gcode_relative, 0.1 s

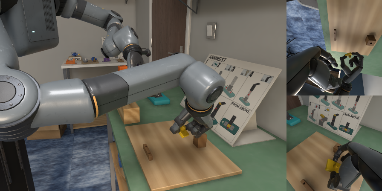R 538 -136 102, -47 32 -83, 82 50 -28, 14, tips 17 25 108, 26 66 109, 6 45 64, -13 42 57. L 476 -81 235, 70 -71 -13, 44 27 86, 32, tips 17 -23 124, 26 -71 125, 6 -71 125, -13 -40 67. Camera 405 -678 400, 4 95 -32, 100 -4 -1

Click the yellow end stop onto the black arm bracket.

T1 G91 G1 X-1.8 Y2.5 Z6.9 A1.8 B3.4 C-0.8 S0.4
T2 G91 G1 X0.0 Y0.0 Z0.0 A0.0 B0.0 C0.0 S32.0
